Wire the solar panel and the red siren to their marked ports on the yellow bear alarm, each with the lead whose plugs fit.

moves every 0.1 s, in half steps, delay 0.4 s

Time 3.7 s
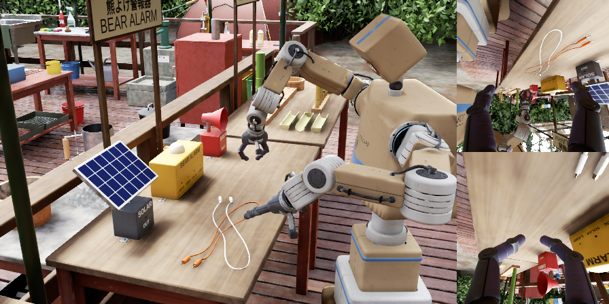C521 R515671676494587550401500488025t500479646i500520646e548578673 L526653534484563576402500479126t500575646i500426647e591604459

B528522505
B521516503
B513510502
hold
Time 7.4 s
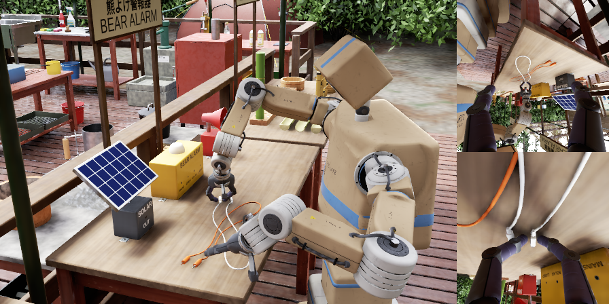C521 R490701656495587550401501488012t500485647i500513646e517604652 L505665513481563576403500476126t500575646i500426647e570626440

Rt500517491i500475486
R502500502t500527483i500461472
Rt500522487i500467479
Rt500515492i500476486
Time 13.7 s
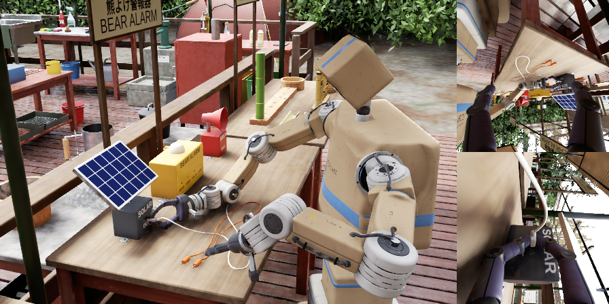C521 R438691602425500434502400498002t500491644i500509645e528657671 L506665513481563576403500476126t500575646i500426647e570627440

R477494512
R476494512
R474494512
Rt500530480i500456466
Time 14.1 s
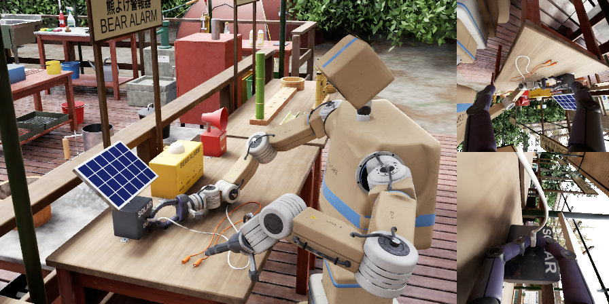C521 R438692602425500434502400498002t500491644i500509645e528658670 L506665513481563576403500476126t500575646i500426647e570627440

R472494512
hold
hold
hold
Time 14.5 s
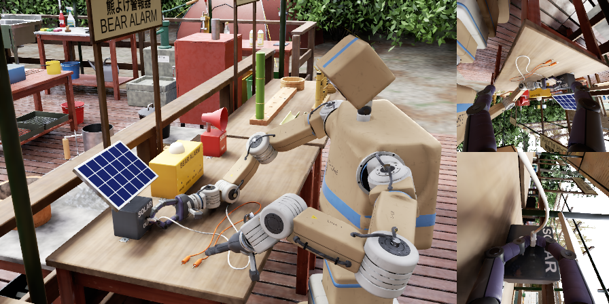C521 R438692602426500433502400499001t500491644i500509645e528658670 L506664513481563576403500476126t500575646i500426647e570627440

hold
hold
hold
hold
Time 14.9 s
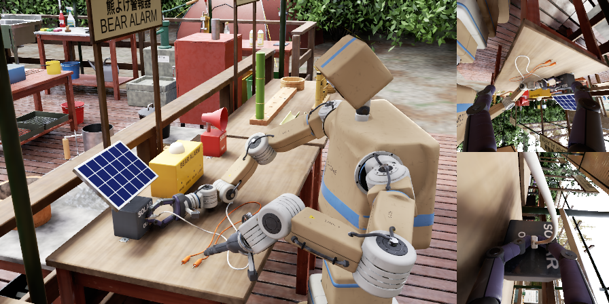C521 R435692604425500434502400498002t500492643i500510645e527658670 L505665513482563576403500476126t500575646i500426647e570627440

hold
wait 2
R492494499
hold
hold
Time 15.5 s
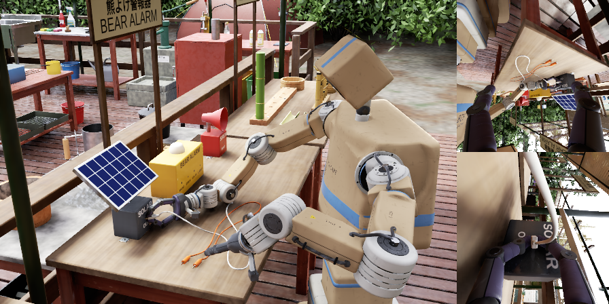C521 R435691604424500434502400498002t500492643i500510645e527658670 L505665513481563576403500476126t500575646i500426647e570627440

hold
hold
hold
hold
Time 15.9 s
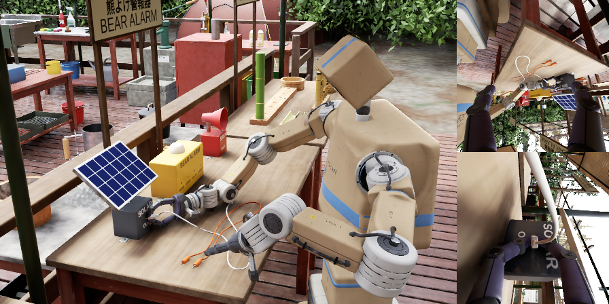C521 R435691604424500434502400498001t500492643i500510645e527658670 L505665513481563576403500476126t500575646i500426647e570627440

hold
hold
hold
hold
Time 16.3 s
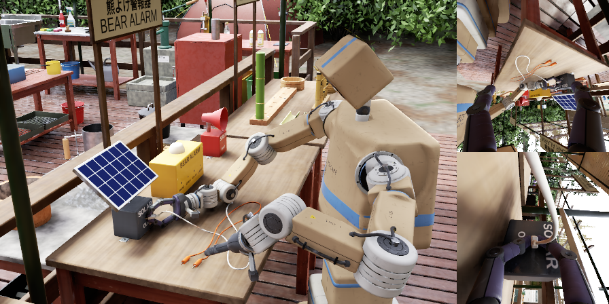C521 R435691604424500434502400498001t500492643i500510645e527658670 L505665513481563576403500476126t500575646i500426647e570627440

R508496497
R521496493e498488512
R531496489508500499500t500528483i500457468
R531492493518500497500t500523487i500463475
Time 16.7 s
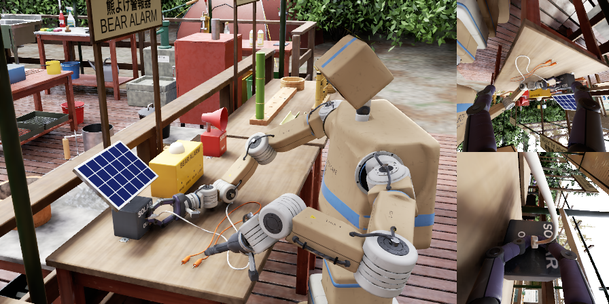C521 R435691604424499434502400498001t500492643i500510645e527658670 L505665513481563576403500476126t500575646i500426647e570627440

R529488493532500495500t500517491i500470483
R527488494543500491500t500515493i500475486
R525488494549500490500
R523490494551500490500t500519490i500470482e485426510
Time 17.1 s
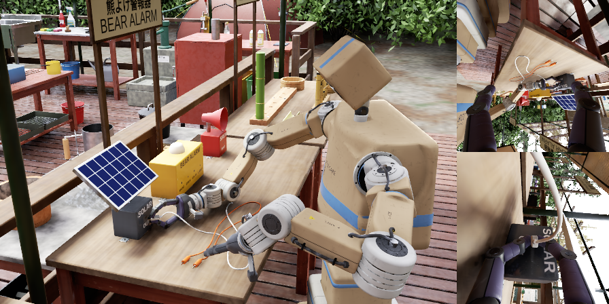C521 R440691602424504435501400492002t500491644i500510646e526652675 L505665513482563576403500476126t500575646i500426647e570627439

R523492494553500490500t500523487i500466478
R521496495555500490500t500526485i500462474
R519500493555500490500t500528482i500458469
R517502493553500490500t500531479i500455464
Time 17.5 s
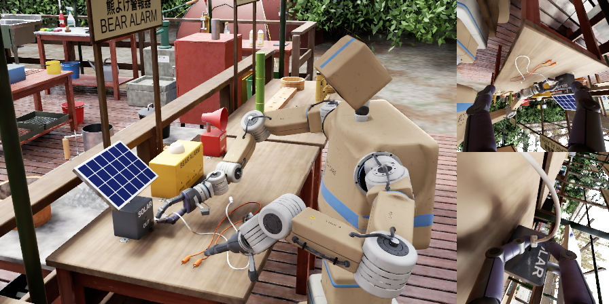C521 R445690600425531442495409458003t500491644i500510646e523636681 L505665513482563576403500476126t500575646i500426647e570627439

R517504493553502488500e476446423
R515506494555502488500e477450404
R512508496555502490500e482464396
R508514497553502490500e489476386
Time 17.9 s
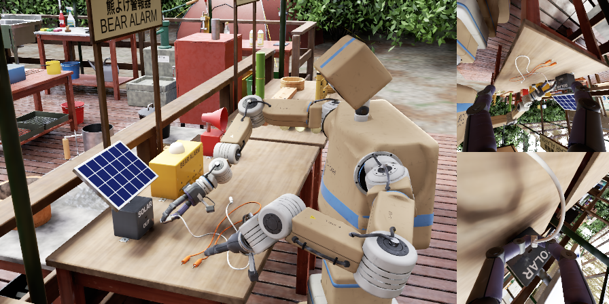C521 R450692599428558462490437423002t500492644i500510646e519622674 L505665513482563576403500476126t500575646i500426647e570627440

R505520495551502488500e496492381
R503520495549502490500e502510384
R503520495537502492500
R504520497525502494500
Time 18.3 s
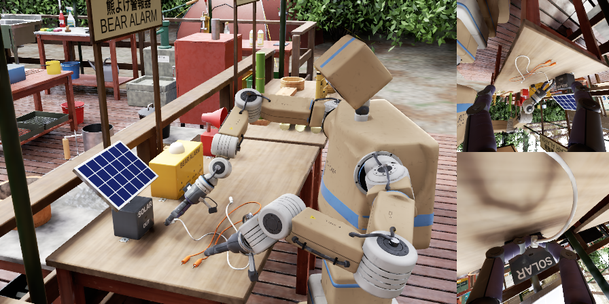C521 R452694599432572486487469406002t500492644i500510646e516613654 L505665513481563576403500476126t500575646i500426647e570626440

R504520499514502496500t500526484i500460472
R504516499504502499500t500518490i500471483
R504508501t500506497i500489496
R502502502t500499500i500501500
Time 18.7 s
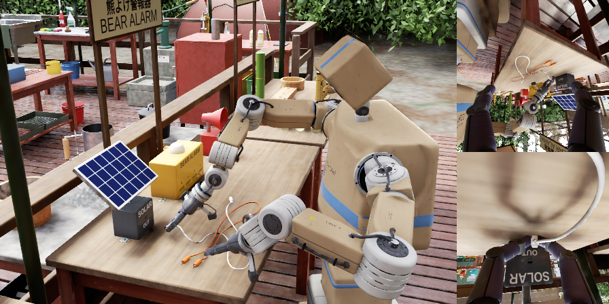C521 R452699599436576509485499401002t500492644i500510646e517616635 L505665513482563576403500476126t500575646i500426647e570627440

R502500502500500500500t500497500i500503500
hold
hold
R504498501500500498500
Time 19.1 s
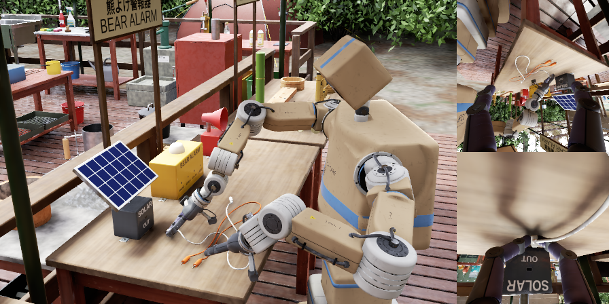C521 R452701599436576510484500401005t500490644i500511646e517618633 L505665513482563576403500476126t500575646i500426647e570627440

R508496501498500490500
R512494500497500482500
R512492500497500478500i500501500
R510492502497500478500i500501500
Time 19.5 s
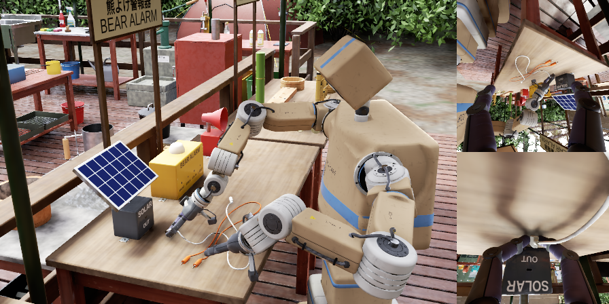C521 R452701599437577510485500401008t500488644i500512646e517618633 L505665513482563576403500476126t500575646i500426647e570627440

R508494501496500486500
hold
R505496503500500500500i500499500
hold
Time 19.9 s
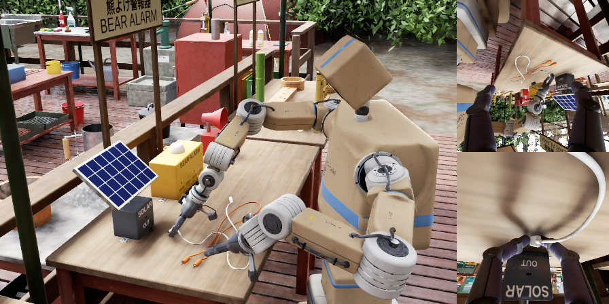C521 R454701598449585508485500401010t500488644i500514646e517616633 L505665513482563576403500476126t500575646i500426647e570627440

hold
R502498502
Rt500494500i500506500
Rt500489501i500509500
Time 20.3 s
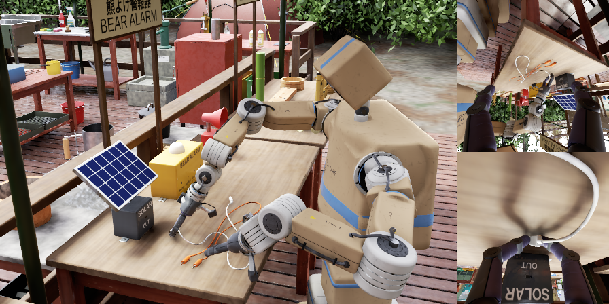C521 R455700598450586508484500401010t500488644i500514646e517616634 L505665513482563576403500476126t500575646i500426647e570627440

Ri500509500
Rt500494501
hold
hold
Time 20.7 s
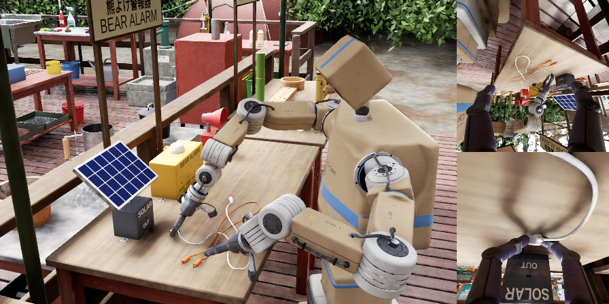C521 R455701598450586508484500401020t500482645i500518646e517616633 L505665513482563576403500476126t500575646i500426647e570627440

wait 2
R500496502499512494500t500502500i500496499
R500496500498524488500t500509497i500485495
R502496498496528486500t500504499i500493498
R504496497496526486500t500511497i500485495
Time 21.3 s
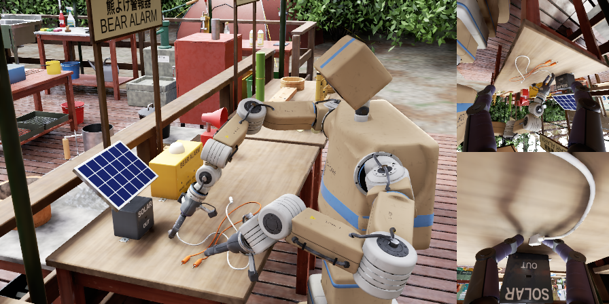C521 R455701598450586508484500401031t500476646i500524646e517616633 L505665513482563576403500476126t500575646i500426647e570627440

R504496499497518492500t500496502i500508503
Rt500494502
Ri500511504
R505496505t500503501i500498501
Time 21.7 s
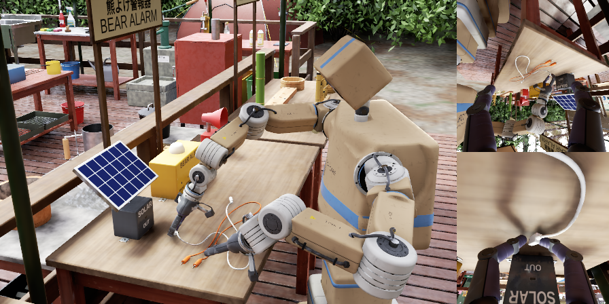C521 R454701598460591513468500405015t500482644i500514643e520620622 L505665513482563576403500476126t500575646i500426647e570627440

Rt500504500i500496500
Rt500505500i500495500
Rt500505500i500495500
hold
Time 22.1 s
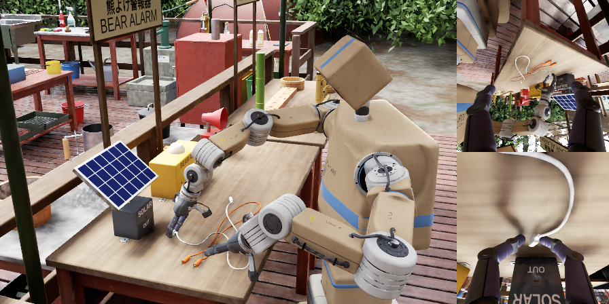C521 R455700597462591515463500407026t500478646i500521647e521621620 L505665513482563576403500476126t500575646i500426647e570627440

Rt500504500i500495500
Rt500505500i500495500
Rt500505500i500495500
Rt500505498i500491497
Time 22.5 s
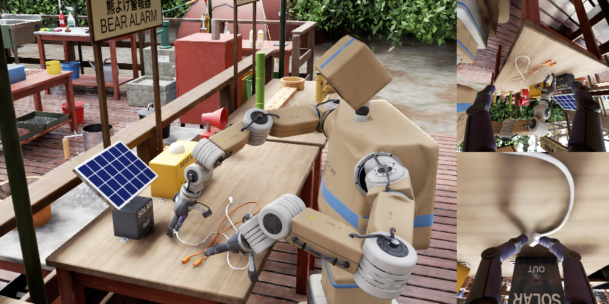C521 R455700597462591515463500407012t500486646i500514647e521621620 L505665513482563576403500476126t500575646i500426647e570627440

Rt500518490i500472484
Rt500529481i500458468
Rt500532478i500455463
Rt500532478
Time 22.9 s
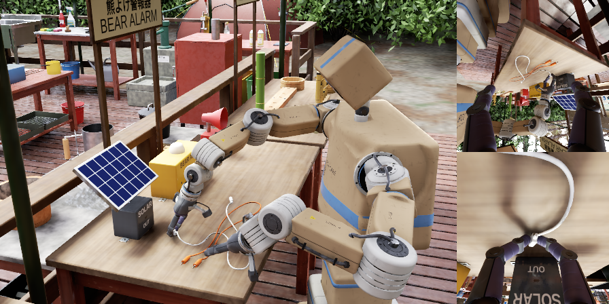C521 R455700597462591515463500407006t500489647i500512647e521621620 L505665513482563576403500476126t500575646i500426647e570627440

Rt500531479i500455464
hold
hold
hold
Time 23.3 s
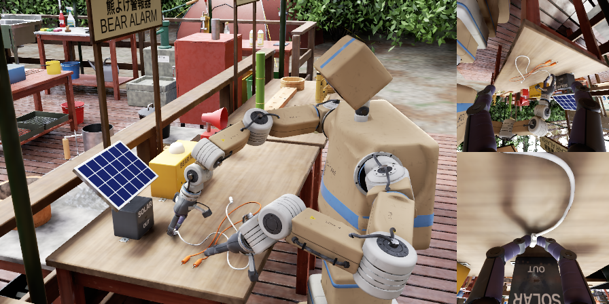C521 R455700597462591515463500407002t500491645i500510646e521621620 L505665513482563576403500476126t500575646i500426647e570627440

hold
R507498505
R507496507
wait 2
R505498503
R505494503
R505476505493500505500
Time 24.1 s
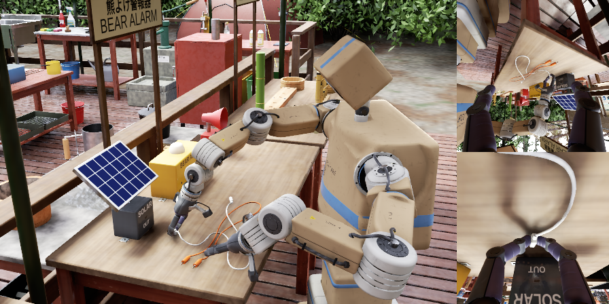C521 R455700598462591515463500407002t500491645i500510646e520620621 L505665513482563576403500476126t500575646i500426647e570627440

R505456505483502509500
R501452504474504514500
R500462502467504519500e485474601
R500470502461504522500
R500476500457504523500
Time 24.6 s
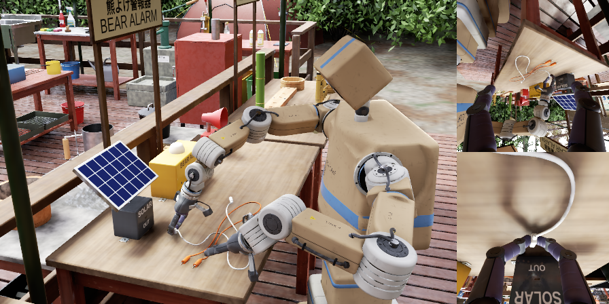C521 R455697598460591512463496407002t500491645i500510646e518616629 L505665513482563576403500476126t500575646i500426647e570627440

R498480500455506523500
R498480500455506523500
R500482500455504523500
R498482498455504525500e518544578
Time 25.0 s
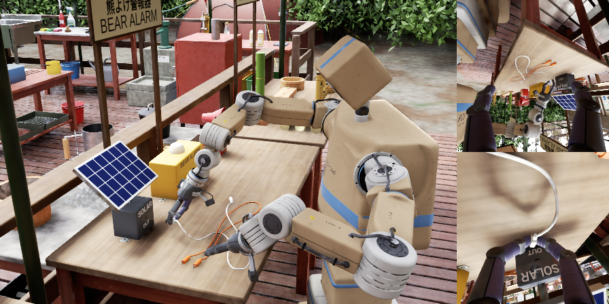C521 R454689597447584491463467413002t500491645i500510646e516613652 L505665513482563576403500476126t500575646i500426647e570627440

R496488499457504525500e520548564
R496494499455504525500e523562555
R496504499455506525500
R493514497455506525500
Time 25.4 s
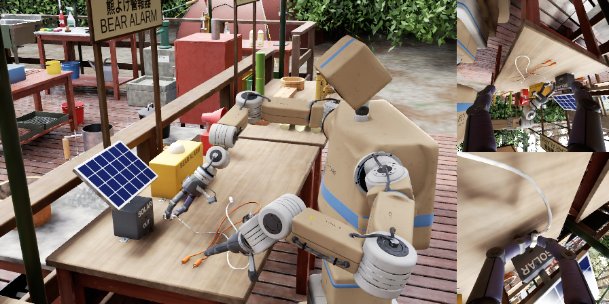C521 R453685596433567468468434432002t500491645i500510646e518621671 L505665513482563576403500476126t500575646i500426647e570627439

R491518497458506527500
R490520500460506526500
R488520500465504524500
R484520500472502518500e508560462
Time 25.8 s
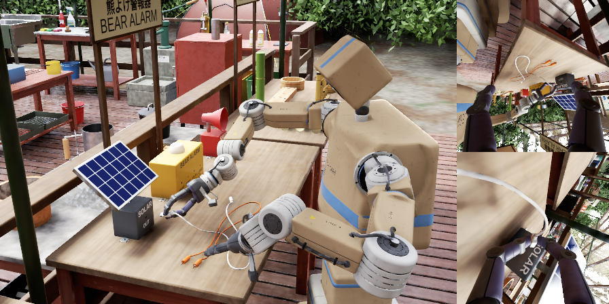C521 R451684595421541454479412458002t500491645i500510646e523635680 L505665513482563576403500476126t500575646i500426647e570627440

R483518505482500513500
R481514507489500508500
R488510504
R496504503
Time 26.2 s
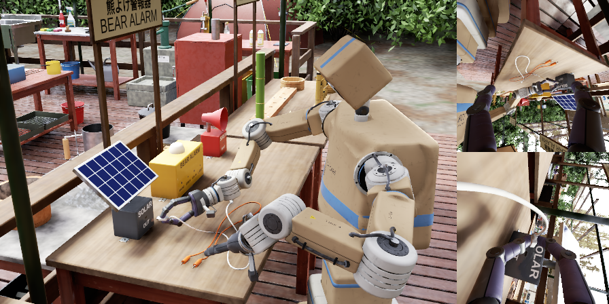C521 R448688595415515450492401485002t500491645i500510646e526651675 L505665513481563576403500476126t500575646i500426647e570627440

R500498502500502502500
hold
hold
hold
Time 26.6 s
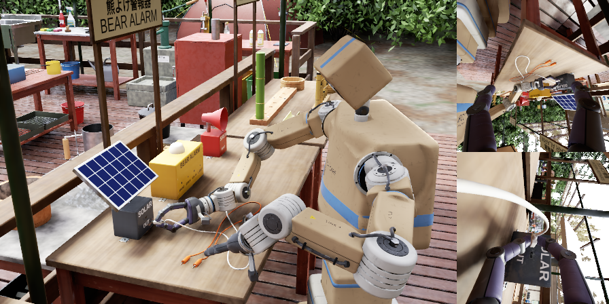C521 R444691596414507449497400492002t500491645i500510646e527655672 L505665513481563576403500476126t500575646i500426647e570627440

hold
hold
R500496500
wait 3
R497496509496498501500
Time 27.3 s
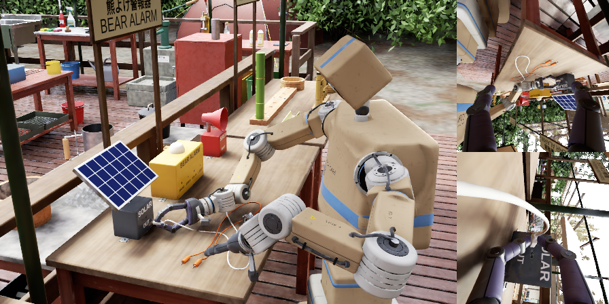C521 R444691596414507450497400491002t500491645i500510646e527655671 L505665513482563576403500476126t500575646i500426647e570627440

R495496517494498503500
R493496521494500503500
R493494519494500503500
R491494518496500503500
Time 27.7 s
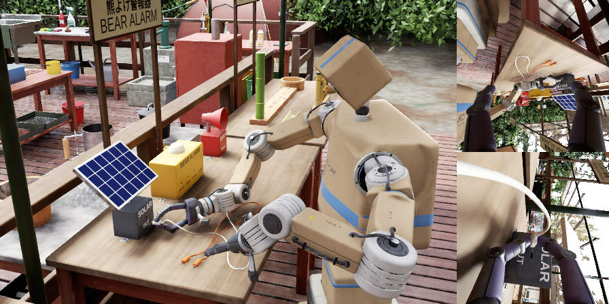C521 R444691595414506449497400492002t500491645i500510646e527655672 L505665513482563576403500476126t500575646i500426647e570627440

R492496513496500503500
R492496511
R495496507
R497496505
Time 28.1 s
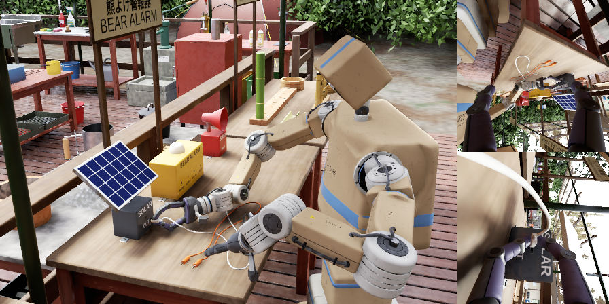C521 R442691599414503449499400496002t500491645i500510646e528656672 L505665513482563576403500476126t500575646i500426647e570627440

hold
hold
hold
R503498504
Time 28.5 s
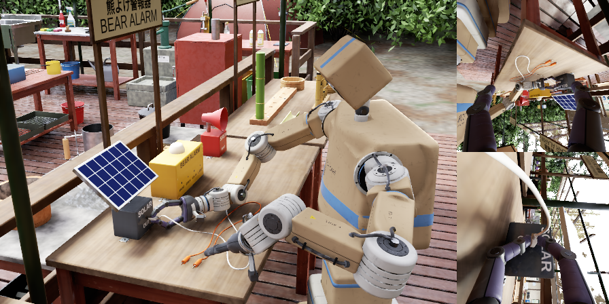C521 R439691601414501449500400497002t500491645i500510646e528657672 L505665513482563576403500476126t500575646i500426647e570627440

R501498504
R499498504
R498498502
R497498505
R497498505i500454463
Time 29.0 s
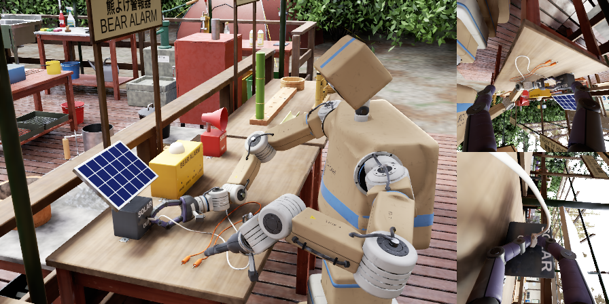C521 R439691601414501449500400497002t500491645i500510646e528657672 L505665513482563576403500476126t500575646i500426647e570627440

hold
R499496504
hold
hold
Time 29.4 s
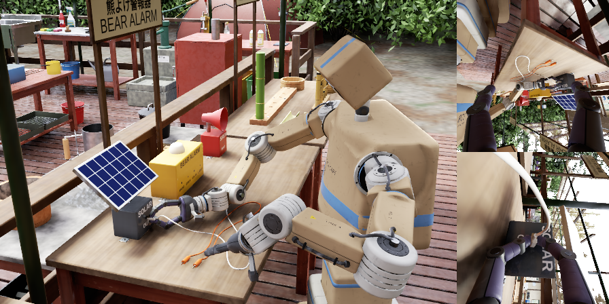C521 R438691602414501449500400497002t500491645i500510646e528657672 L505665513481563576403500476126t500575646i500426647e570627440

R498498502
hold
R497498505
R495500505
R495500505
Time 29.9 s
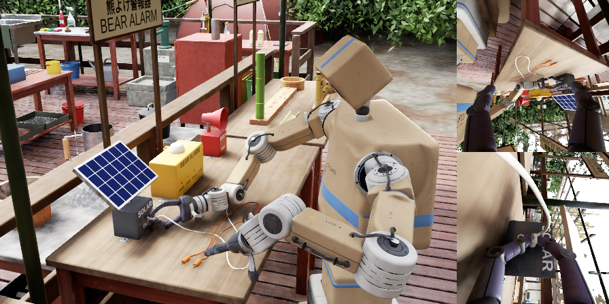C521 R438691602414501448500400497002t500491645i500510646e528657672 L505665513481563576403500476126t500575646i500426647e570627440

R493498507
R491498507
hold
R493498509
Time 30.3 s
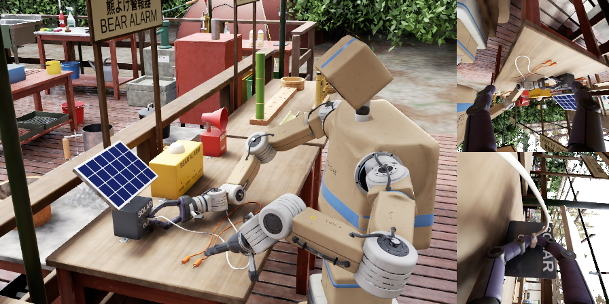C521 R438691602414501448500400497002t500492644i500510646e528657671 L506665513481563576403500476126t500575646i500426647e570627440

hold
R493498507
hold
hold
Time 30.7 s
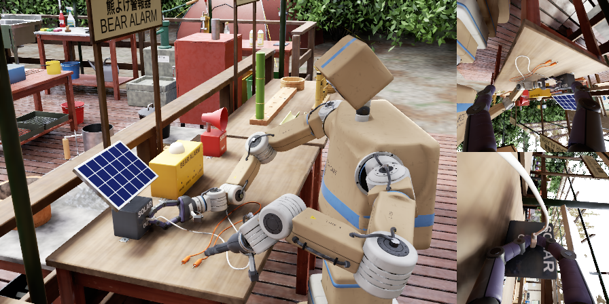C521 R438691602415501448500400497002t500492644i500510646e528658671 L505665513481563576403500476126t500575646i500426647e570627440

hold
R493498509
R494498511
R492498511
R490498512
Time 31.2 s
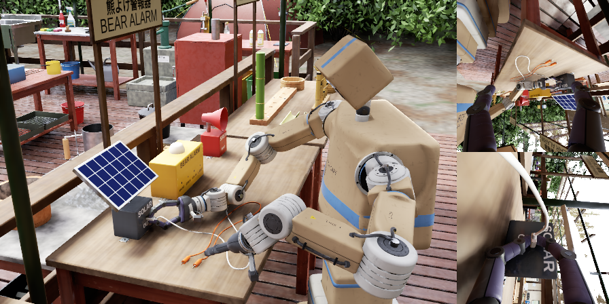C521 R438691602414501448500400497002t500492644i500510646e528658671 L505665513481563576403500476126t500575646i500426647e570627440

R490498512
R490498512
R489498510
Rt500530481
